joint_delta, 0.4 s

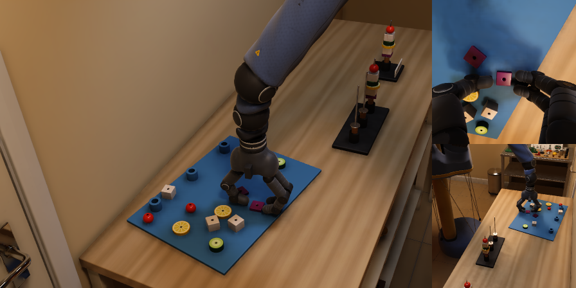R joints -16 129 -39 112 -26 18 -41, 431 -782 17, -1 0 -100, -90 43 1, 38, tips 0 -31 159, 15 30 161, -15 29 160. Torso joints 672. Base. Camera 545 177 897, -3 -81 -58, -99 9 -8

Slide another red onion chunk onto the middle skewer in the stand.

R492491505497500491499501t500500500i500499500m500500500 B500500500
